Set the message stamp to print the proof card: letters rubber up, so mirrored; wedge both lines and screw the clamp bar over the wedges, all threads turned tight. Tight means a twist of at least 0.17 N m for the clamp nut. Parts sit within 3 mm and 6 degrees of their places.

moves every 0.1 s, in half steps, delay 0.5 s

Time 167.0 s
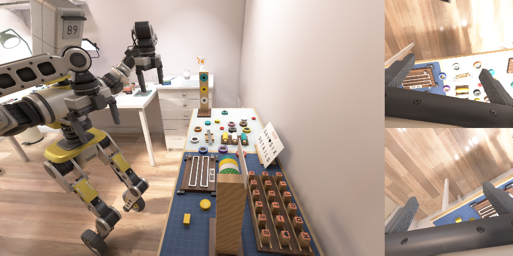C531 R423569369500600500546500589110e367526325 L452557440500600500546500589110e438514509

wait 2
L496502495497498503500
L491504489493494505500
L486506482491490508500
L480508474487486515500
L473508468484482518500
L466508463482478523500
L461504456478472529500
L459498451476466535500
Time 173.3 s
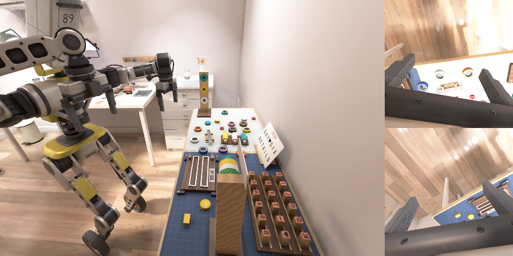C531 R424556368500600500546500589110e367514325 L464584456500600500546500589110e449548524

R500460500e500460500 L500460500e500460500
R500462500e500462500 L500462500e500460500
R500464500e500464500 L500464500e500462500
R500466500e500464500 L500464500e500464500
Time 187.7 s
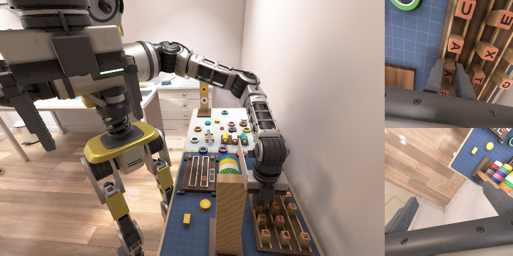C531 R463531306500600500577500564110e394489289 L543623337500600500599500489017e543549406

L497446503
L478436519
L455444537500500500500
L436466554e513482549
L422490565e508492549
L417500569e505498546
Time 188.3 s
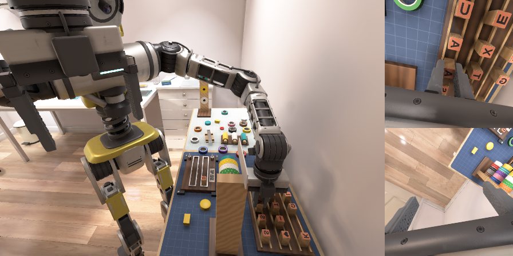C531 R463531306500600500577500564110e394489288 L543617337500600500599500489017e544546408

L417502569
L417502569
L418504567
L427512558
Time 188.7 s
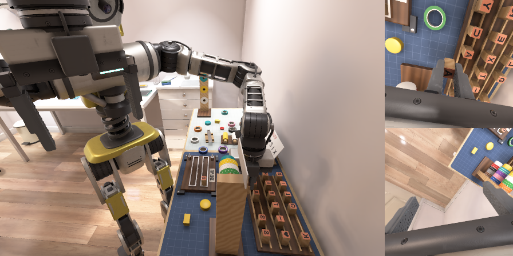C531 R463531306500600500577500564110e394489288 L530609348500600499599499489017e547543418

L441522544
L466534522
L487538501
L498524495
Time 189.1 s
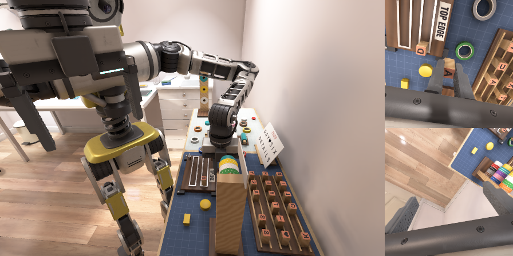C531 R463531306500600500577500564110e394489288 L511610364500600500599500489017e547544426

hold
hold
hold
L501506497
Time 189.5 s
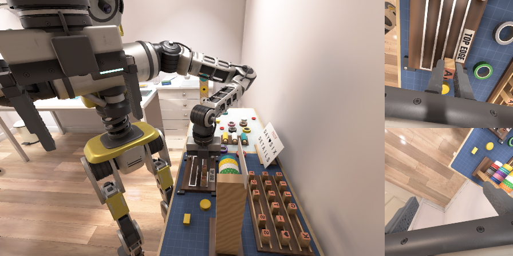C531 R463531306500600500577500564110e394489288 L503616369500600500599500490017e545549426

L499514494
L500516496
L501514497
L498512496
L498510496
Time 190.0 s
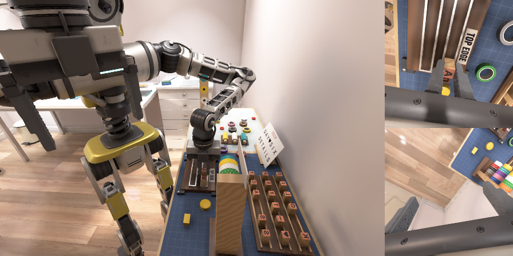C531 R463531306500600500577500564110e394489288 L503618369500600500599500489017e545549426

hold
hold
L502502499500500500510
L502502499500500500508
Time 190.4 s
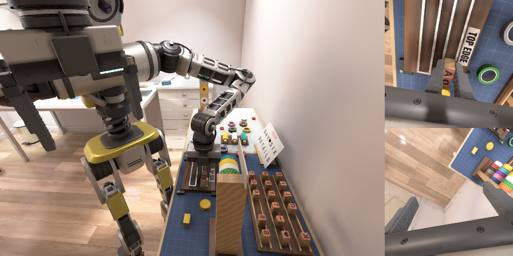C531 R463531306500600500577500564110e394489288 L503621368500600500599500489017e544551425

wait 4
L500496500
L498476501
L505458502
L536460502
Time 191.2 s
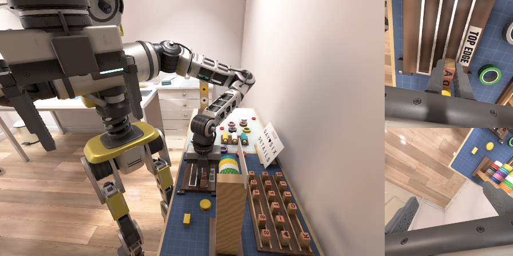C531 R463531306500600500577500564110e394489288 L503621368500600500599500489017e544551425

L564472502500500500504
L584486502e509462540
L593496503
L596500504
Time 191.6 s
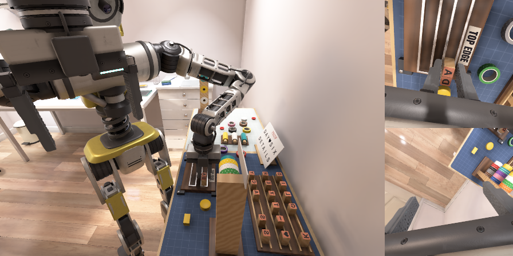C531 R463531306500600500577500564110e394489288 L503618368500600500599500489025e545549425

L596500504500500500504
L591500504
L584500502
L564500502
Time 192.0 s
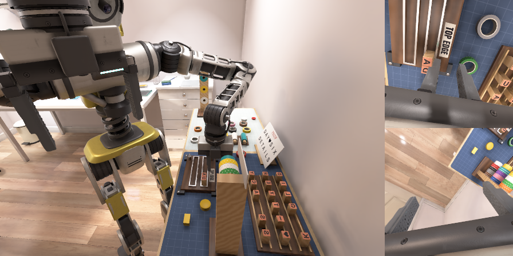C531 R463531306500600500577500564110e394489288 L518613368500600500599500489029e547542434

L542500501
L521500502
hold
hold
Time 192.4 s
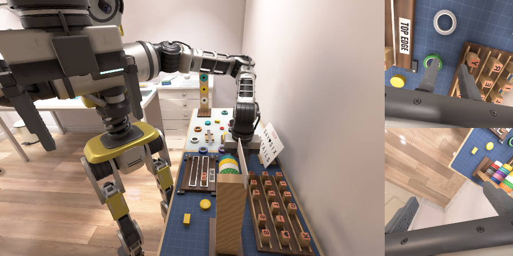C531 R463531306500600500577500564110e394489289 L536613369500600500599500489033e547539438

hold
hold
hold
hold
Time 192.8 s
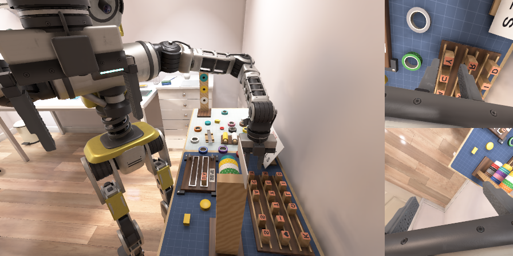C531 R463531306500600500577500564110e394489289 L547613369500600500599500489033e547539439

hold
L498524501
L500548500
L500550500
L500538500
L500522500
hold
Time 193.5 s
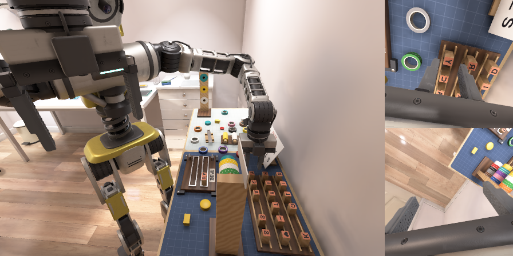C531 R463531306500600500577500564110e394489288 L546615369500600500599500489033e547539439

hold
L498500501500500500467
hold
hold
